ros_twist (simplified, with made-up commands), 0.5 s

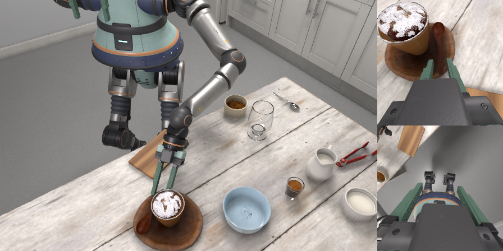R 347 15 416, 0 0 -100, 0 -100 0, 80. L 650 265 33, 69 -14 -71, -19 -98 1, 30. Camera 1083 438 787, -68 -14 -72, -19 98 -1

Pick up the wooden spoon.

right_twist: {linear: {x: 0.000, y: 0.000, z: 0.000}, angular: {x: 0.00, y: 0.00, z: 0.00}}
right_gripper: {position: 0.080}
left_twist: {linear: {x: 0.000, y: -0.001, z: -0.003}, angular: {x: 0.00, y: 0.00, z: 0.00}}
left_gripper: {position: 0.030}
